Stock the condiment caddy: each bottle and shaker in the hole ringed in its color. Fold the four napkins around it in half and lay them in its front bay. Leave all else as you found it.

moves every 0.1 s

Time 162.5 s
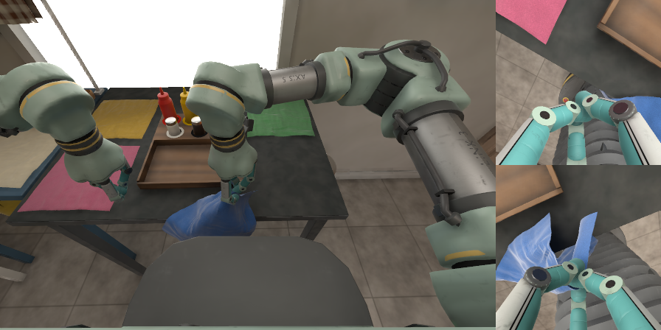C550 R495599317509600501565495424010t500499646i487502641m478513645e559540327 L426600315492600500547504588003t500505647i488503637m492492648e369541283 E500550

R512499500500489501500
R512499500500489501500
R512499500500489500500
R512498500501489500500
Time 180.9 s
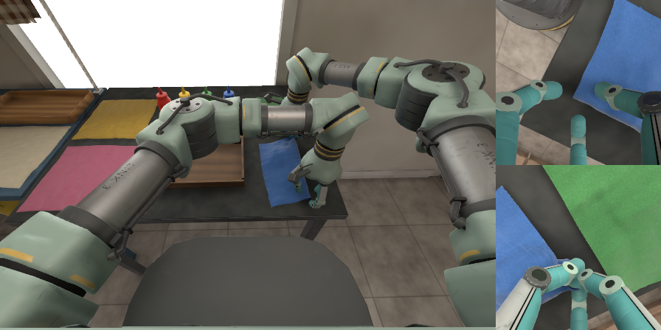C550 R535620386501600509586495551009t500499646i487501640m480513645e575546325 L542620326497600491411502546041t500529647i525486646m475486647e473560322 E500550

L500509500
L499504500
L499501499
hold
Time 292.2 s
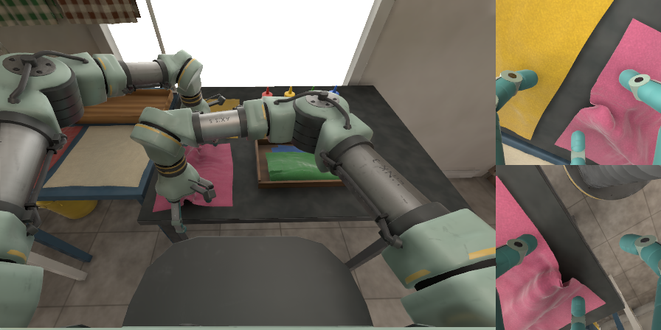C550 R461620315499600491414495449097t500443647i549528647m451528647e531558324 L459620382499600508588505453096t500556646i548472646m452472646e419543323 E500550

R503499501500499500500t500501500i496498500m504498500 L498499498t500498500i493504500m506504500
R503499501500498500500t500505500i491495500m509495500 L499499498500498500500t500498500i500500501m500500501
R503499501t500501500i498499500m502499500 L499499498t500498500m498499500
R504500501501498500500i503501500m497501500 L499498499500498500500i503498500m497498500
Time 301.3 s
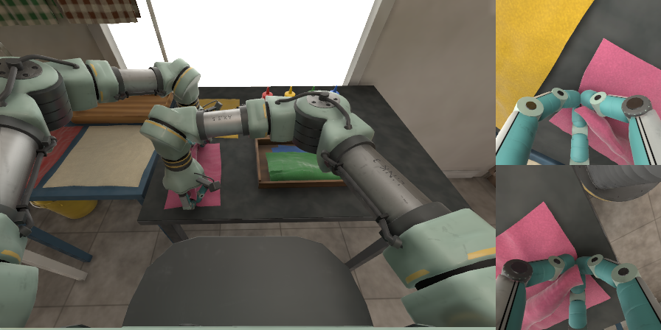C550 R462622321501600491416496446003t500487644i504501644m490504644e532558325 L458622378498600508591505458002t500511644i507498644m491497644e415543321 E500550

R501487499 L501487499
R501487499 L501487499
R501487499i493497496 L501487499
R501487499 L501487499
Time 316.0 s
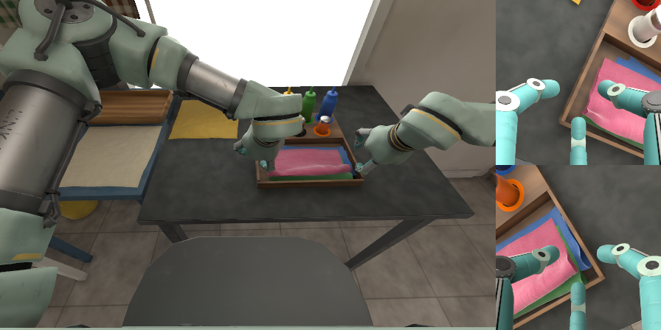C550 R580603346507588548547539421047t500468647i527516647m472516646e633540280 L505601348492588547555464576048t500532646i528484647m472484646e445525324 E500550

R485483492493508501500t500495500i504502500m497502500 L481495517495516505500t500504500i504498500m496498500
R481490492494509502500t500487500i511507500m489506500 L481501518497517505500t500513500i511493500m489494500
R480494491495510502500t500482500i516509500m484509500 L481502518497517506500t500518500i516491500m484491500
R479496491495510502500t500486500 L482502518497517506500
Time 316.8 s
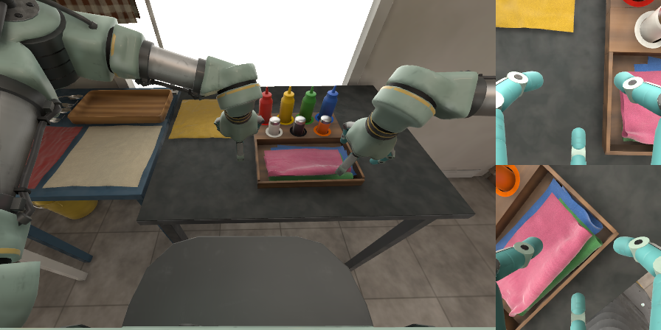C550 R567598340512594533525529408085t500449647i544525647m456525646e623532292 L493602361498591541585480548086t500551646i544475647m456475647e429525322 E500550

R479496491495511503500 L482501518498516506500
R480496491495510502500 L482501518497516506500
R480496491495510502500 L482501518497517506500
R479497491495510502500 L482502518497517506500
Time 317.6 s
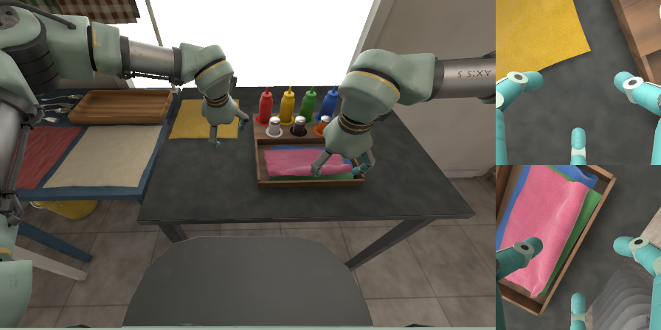C550 R552597334513598518498518402085t500449647i544525647m456525646e612530303 L480604374501594534599496510086t500551646i544475647m456475647e422526320 E500550

R479497491495510502500 L482501518498517506500
R479496491495510502500 L482502518498517506500
R479496491495510502500 L482501518497517505500
R480496491495510502500 L482502517497517506500
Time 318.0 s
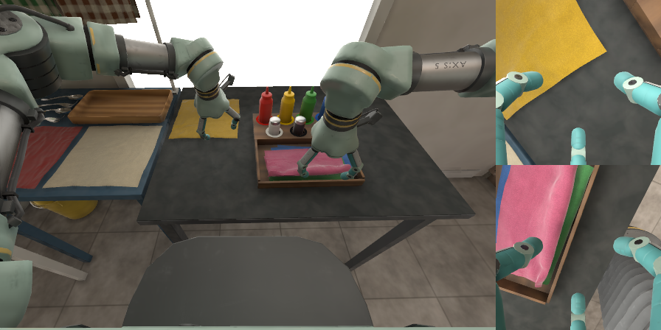C550 R545596331512599510485512402085t500449647i544525647m456525646e606530308 L474605381501595530599503488086t500551646i544475647m456475647e421528320 E500550

R480497491495510503500 L483501517497517506500
R480497491496510503500 L483501517498517506500
R480497491496510503500 L483501518497516506500
R480497491495510502500 L482503519497516506500
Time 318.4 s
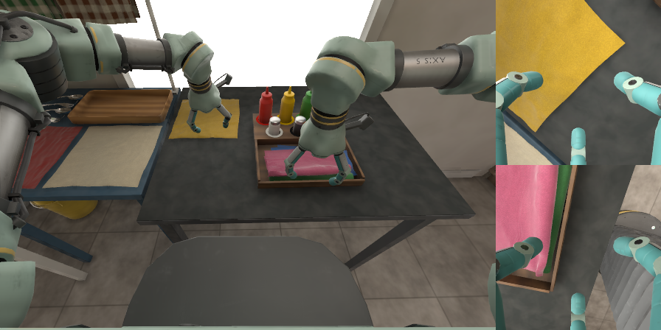C550 R538595328510599503473506404085t500449647i544525647m456525646e601531312 L468606388500596527594509468086t500551646i544475647m456475647e421530321 E500550

R480497491495510502500 L482507520497516505500
R480496492495510502500 L481517522498514504500
R481497492495510503500 L481527524499510503500
R483497492496509502500 L484531521
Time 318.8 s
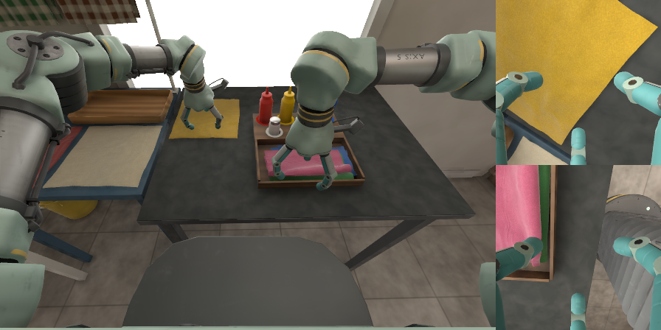C550 R531594325507600496461499408085t500449647i544525647m456525646e596533315 L461613396499597524588512453086t500551646i544475647m456475647e425536323 E500550

R487498493497507502500 L488528517500502501500
R490497495498505501500 L493519510
R494498496 L495512506
R497498497499502501500 L498505502
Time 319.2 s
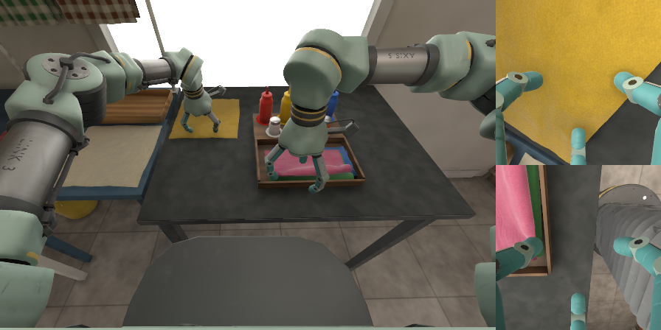C550 R528594323505600493455496411085t500449647i544525647m456525646e594534316 L458620400499597524587513452086t500551646i544475647m456475647e428544325 E500550

R499499498
hold
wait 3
R500499499 L500498498
R501499499
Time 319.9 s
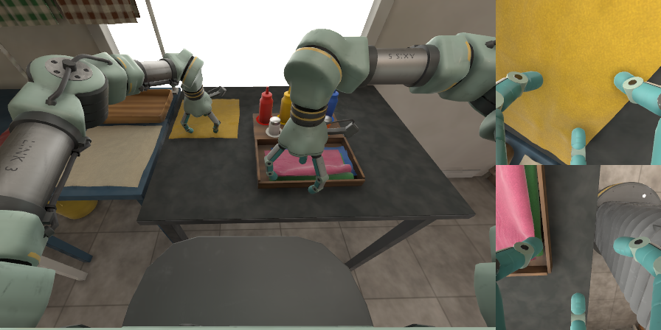C550 R528594323505600492455495411085t500449647i544525647m456525646e594534317 L459621401499597524587513452086t500551646i544475647m456475647e428545325 E500550

hold
L500498498
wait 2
L500500498
L500503499
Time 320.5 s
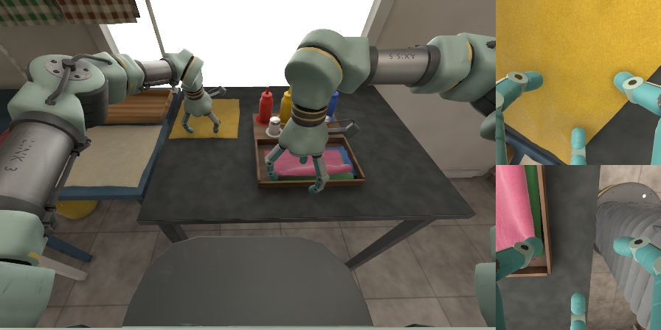C550 R528594323505600492455495411085t500449647i544525647m456525646e594534316 L459621401499597524587513453086t500551646i544475647m456475647e428545325 E500550

L500506499
L500506499
L500505499
L500504499
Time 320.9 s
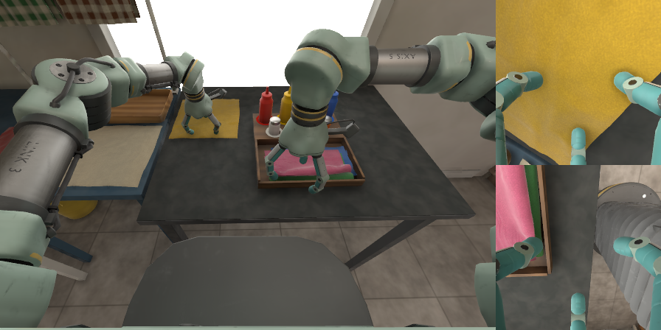C550 R528594323505600492455495411085t500449647i544525647m456525646e594534316 L459623401499597524587513452086t500551646i544475647m456475647e429546325 E500550

hold
L500502498
hold
hold
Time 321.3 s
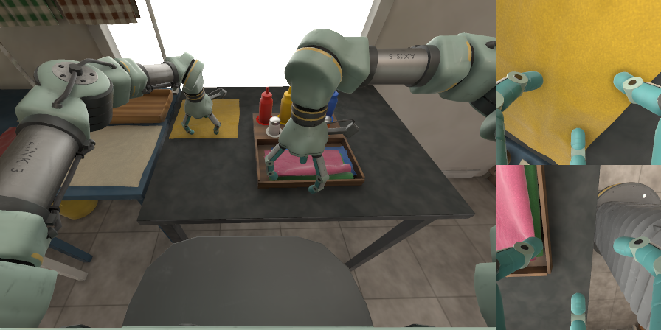C550 R528594323505600492455495411085t500449647i544525647m456525646e594535317 L459623401499597524587513452086t500550646i544475647m456474646e429547326 E500550

hold
Lt500501501
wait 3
Lt500502500
L499501498
L499501496
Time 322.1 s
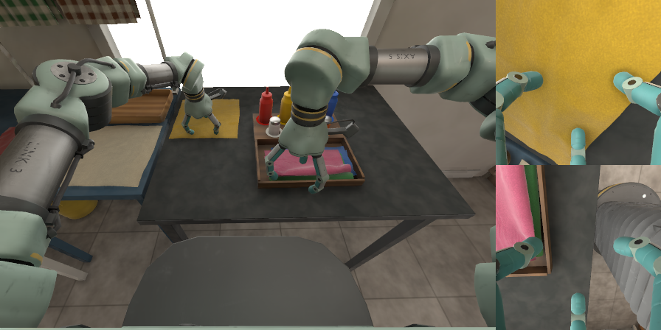C550 R528594323505600492455495411085t500449647i544525647m456525646e594535317 L459623401499597524587512452086t500550647i544475647m456474646e429547326 E500550

L500502493
L500502488
L501503483
L500504478t500503500m499501500
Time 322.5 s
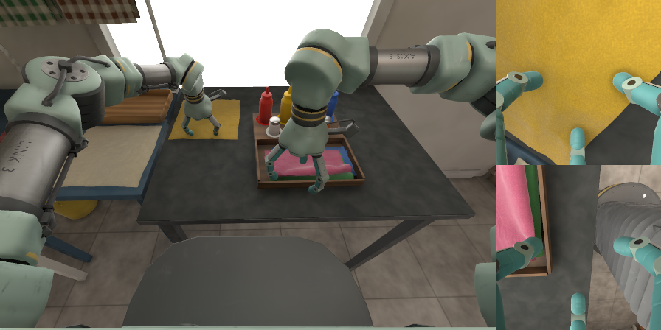C550 R528594323505600492455495411085t500449647i544525647m456525646e594534316 L459623398499597524587513453085t500550647i544475647m457474647e426545325 E500550

L501505475
L501506474t500504501
L501507473t500505501m497502501
L500507473
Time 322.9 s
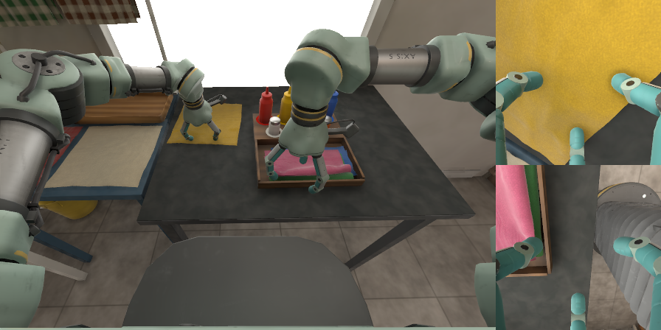C550 R528594323505600492455495411085t500449647i544525647m456525646e594535317 L460623391499597525587513453083t500548646i544475647m458474646e420542323 E500550

L500508472t500507501
L501509472t500508500m495502500
L501509471m494502500
L501510471t500509500m493502500
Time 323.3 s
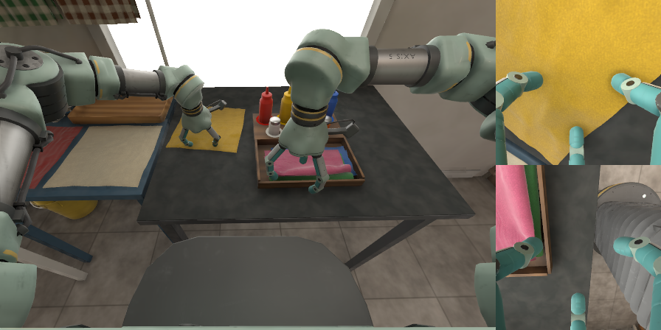C550 R528594323505600492455495411085t500449647i544525647m456525646e594535317 L460623384500597525587513453082t500548646i544475647m460474646e415539321 E500550

L500510470t500510501m492502501
L500510470m491502501
L500510470t500510501m490503501
L501511470t500510501
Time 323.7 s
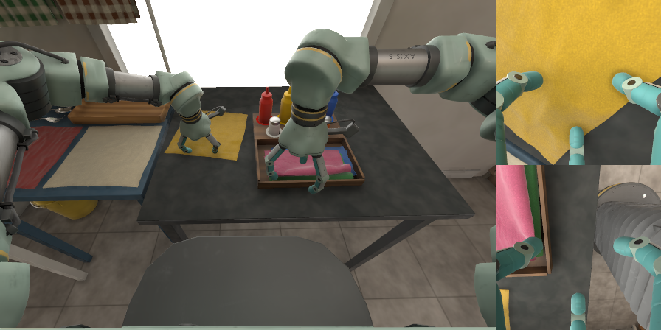C550 R528594323505600492455495411085t500449647i544525647m456525646e594535317 L461623376500597525587513453083t500549646i544475647m459474646e411537319 E500550

L501511469m489503500
L500511469t500511501m488503500
L500511468t500511500
L500511468t500511500m488503500
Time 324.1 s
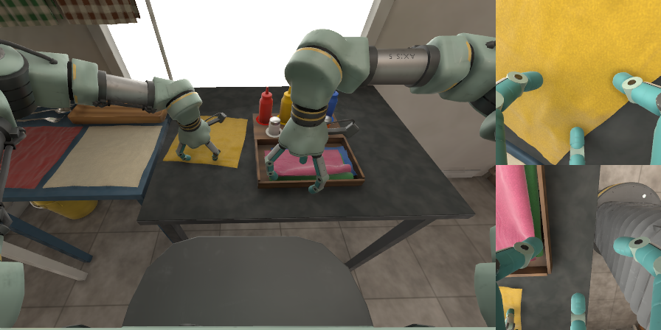C550 R528594323505600492455495411085t500449647i544525647m456525646e594535317 L461623368500597525587512453084t500550647i544475647m458474646e408535318 E500550

L500511468t500511500m487503500
L499511469t500511500
L499511469m487503500
L500511469m486503500
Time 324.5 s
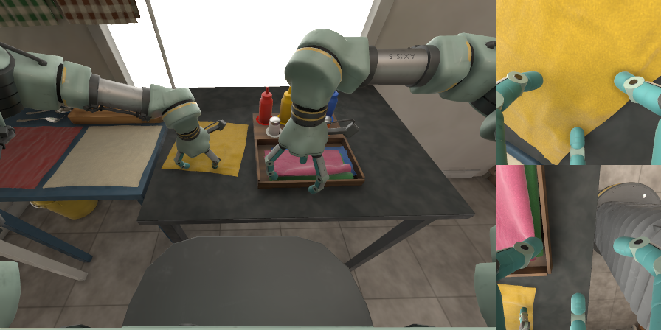C550 R528594323505600492455495411085t500449647i544525647m456525646e594535317 L462623359500597525587513453085t500551646i544475647m458474646e406534316 E500550

L500511468
L500511468m485503500
L499511468
L499511468
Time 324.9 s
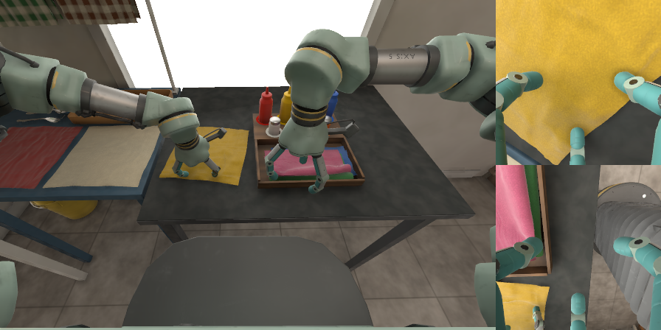C550 R528594323505600492455495411085t500449647i544525647m456525646e594535317 L463623351500597525587513453085t500551646i544475647m458474646e404533315 E500550

L499511468m484503500
L499511468
L499510470
L499510472m483503500
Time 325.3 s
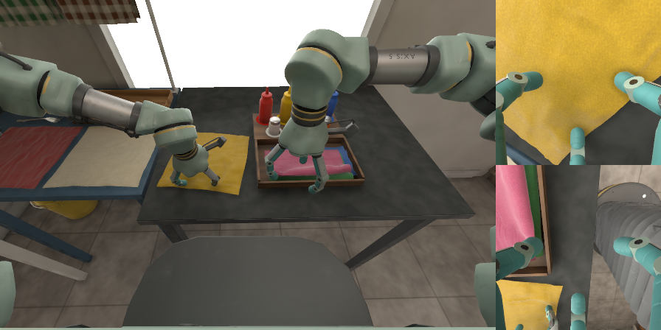C550 R528594323505600492455495411085t500449647i544525647m456525646e594535317 L463623343500597525587512453085t500551646i544475647m458475646e403532314 E500550

L499510477
L498509482m483503500
L498509486t500509501
Lm482502500
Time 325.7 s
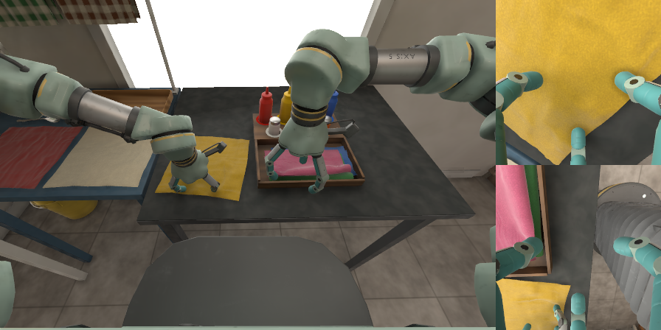C550 R528594323505600492455495411085t500449647i544525647m456525646e594535317 L463623339500597525587513453085t500552646i544475647m457475646e403532314 E500550

hold
Lt500508500i499500499m492502500
Lt500499500i494503499m505503500
Lt500495500i490506499m511506499
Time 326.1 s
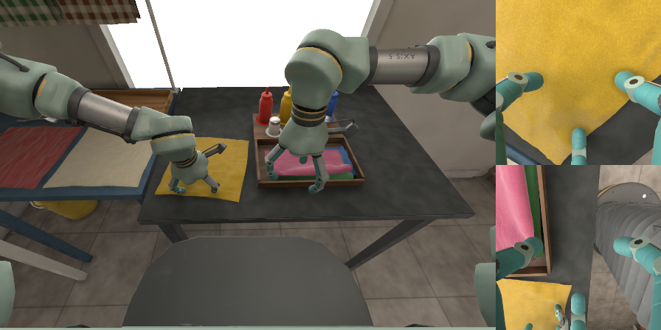C550 R528594323505600492455495411085t500449647i544525647m456525646e594535317 L463623338499597524587512453085t500551647i542476646m456475646e403532314 E500550

Lt500491499i487507498m515508498
Lt500493500i492505499m512508499
Lt500494500
Lt500501501i510494502m490494502
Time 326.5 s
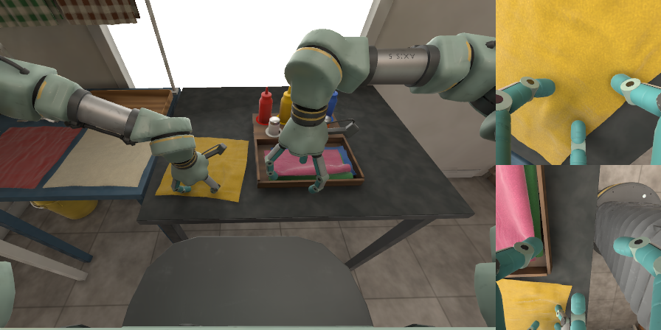C550 R528594324504600492455495411085t500449647i544525647m456525646e594535317 L464623337501597524588511453063t500547646i531482645m469482645e402533314 E500550

Lt500505502i513492502m487492502
Lt500505501m487493501
Lt500505501m486492501
Lt500505501m486492501
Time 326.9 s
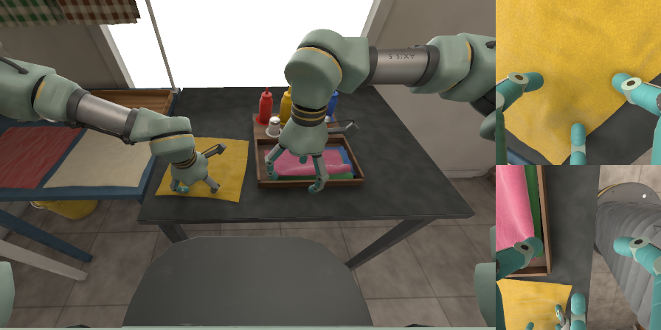C550 R528594324505600492455495411085t500449647i544525647m456525646e594535317 L464623338501597524588511453078t500549646i544475647m464479646e402533314 E500550

Lt500505501m485492501
Lt500506501m485492501
Lm485492501
R498499499t500493500i506504500m494504500 L496507497t500507501m484492501
R496500499500501500500 L496505497m484491501
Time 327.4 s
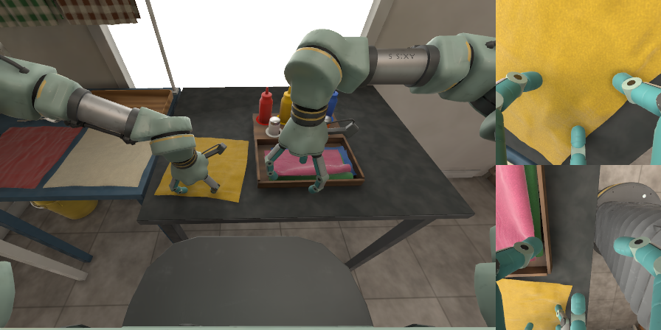C550 R528594324505600492455495411088t500448647i545526647m455526646e594535317 L464623338500597524587511453082t500549647i544474647m460477646e402532314 E500550

R491501499500504500500t500494500 L496500497t500507501m483491501
R485502500500507500500 L497494497m484491500
R478502499500510500500i501501500 L499488502t500506500
R473503498500512500500 L501483513500501500500t500501500m496498499
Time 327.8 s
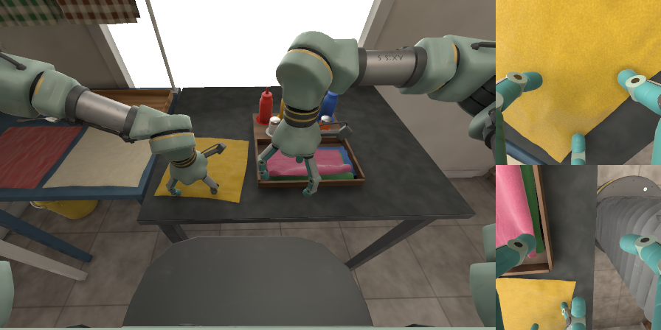C550 R523595323504600492448495415099t500442647i550529647m450529646e590536319 L463621337499597523587513453098t500556647i544474647m445468647e403531314 E500550

R469504497500514500500 L503484522499502500500t500503499i506497499m502501499
R467505498500515500500 L504490528498502500500m505503500
R467505499501516500500 L505495531497502501500t500502499
R467505499501516500500 L505497532497502501500
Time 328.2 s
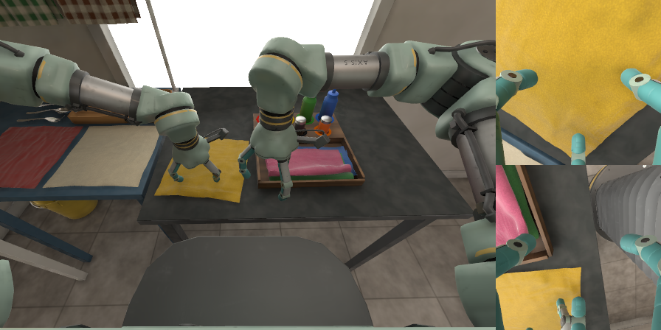C550 R513596323503600491436495424099t500442647i550529647m450529646e580539323 L464617345499598522586512451101t500558647i549472646m447470646e405529314 E500550

R467505499500516500500 L505498532497503500500i501499500m502501500
R467505498500516500500 L505498531497503500500
R467505498500515501500 L505498531
R467504498501515501500 L505498532498502500500
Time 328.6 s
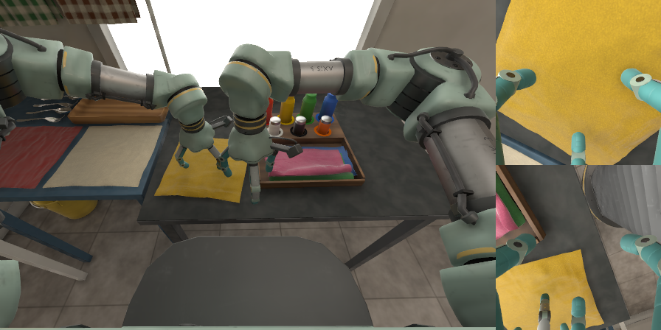C550 R500599323502600491420496440099t500442647i550529647m450529646e569542326 L466617358499599517584510447100t500558646i550471646m450471646e410530317 E500550

R467505498500515501500 L505498532498502500500
R465506498500516500500 L505498532497502501500
R464510499500513500500 L505498531497502501500
R462514499500509500500 L505497531497502500500
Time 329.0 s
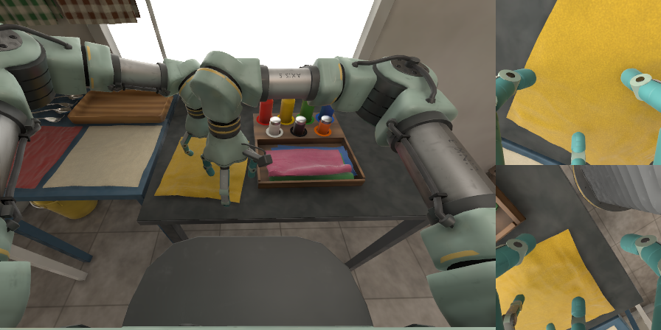C550 R487601322500600491410496456099t500442647i550529647m450529646e557546327 L468617370499599513583508445100t500558646i550471646m450471646e417533320 E500550

R461518500501505501500 L505498531498502500500
R460519500 L505498532498502500500
R461521500 L505499532498502501500
R463522500 L505502531498502501500
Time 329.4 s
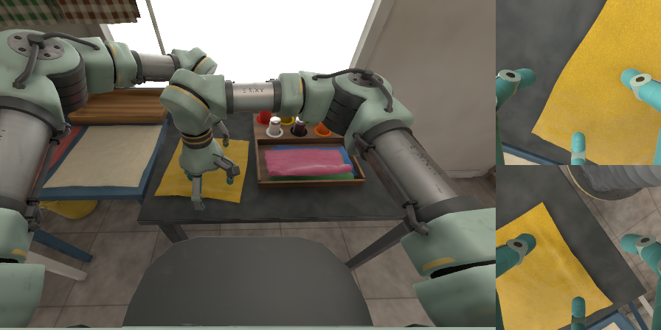C550 R473609323499600491408495460099t500442647i550529647m450529646e543551327 L469617382499600510582506442100t500558646i550471646m450471646e427537324 E500550

R469524500500500500500 L504507524498502500500
R479524500 L503512515
R488520499 L502512507500501500500
R496515499 L501510501
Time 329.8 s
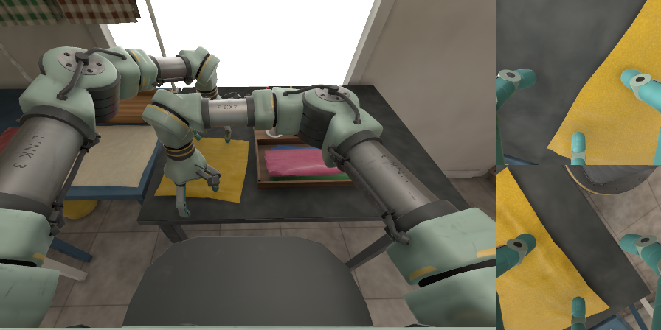C550 R463618323499600491408496460099t500442647i550529647m450529646e534557325 L470621389500600507580505441100t500558646i550471646m450471646e435543326 E500550

R500508498 L501505499
hold
R501500499
hold
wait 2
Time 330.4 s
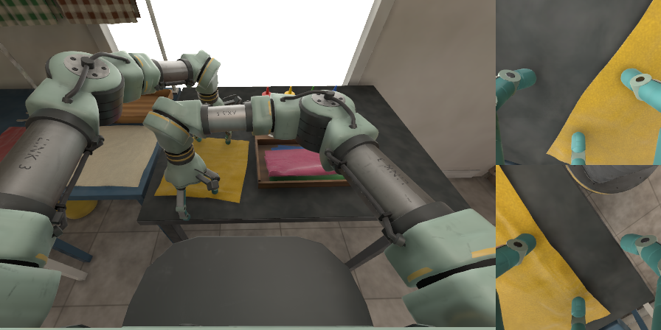C550 R463620323499600491408495460099t500442647i550529647m450529646e534558325 L470622389499600508580505441100t500558646i550471646m450471646e435544326 E500550

hold
L501499498
R502498499
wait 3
R501499499
R501503500 L500500500
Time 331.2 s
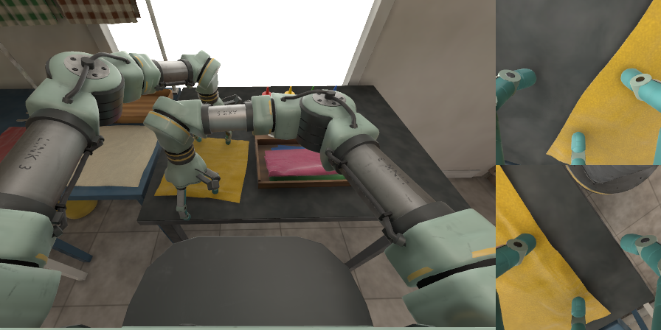C550 R463620323499600491408495460099t500442647i550529647m450529646e534558325 L470622389499600508580505441100t500558646i550471646m450471646e435544326 E500550

R502507501 L500501503
R502509501 L500503504
R502509501 L500504503
R501509500 L500506501
